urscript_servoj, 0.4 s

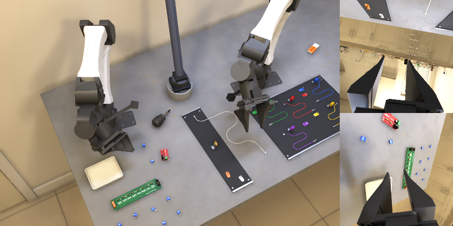R joints -20 -45 147 53 66 47, 234 -255 93, 50 26 -82, 72 40 57, 30. L joints 48 -28 137 22 128 31, 317 141 138, 85 -4 -52, 2 100 -4, 48. Camera 849 -293 1136, -55 16 -82, 31 95 -2
servoj([-0.3410, -0.7899, 2.5619, 0.9313, 1.1432, 0.8285]) # right
rq_move(152) # right
servoj([0.8461, -0.4867, 2.3976, 0.3831, 2.2321, 0.5414]) # left
rq_move(92) # left

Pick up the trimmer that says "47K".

servoj([-0.0076, -0.8583, 2.5620, 0.9516, 1.3720, 0.8353]) # right
servoj([0.9935, -0.2763, 2.2745, 0.3388, 2.3984, 0.5020]) # left
rq_move(102) # left
